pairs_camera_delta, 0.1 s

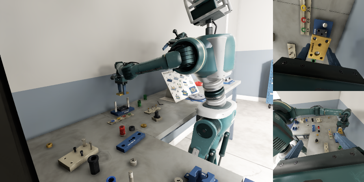R 264 -325 1175, -58 63 -51, -76 -21 61, 110. L -112 11 1204, 9 97 24, -63 -13 77, 56. Base. Camera 461, -8 -97 -24

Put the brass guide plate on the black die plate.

R: position x=+1 y=+0 z=+0 | L: position x=-8 y=+38 z=+12 rotation rx=-0.1 ry=-4.2 rz=-0.8 grip=-10 | base forward=+0 left=+0 turn_left=+0.0
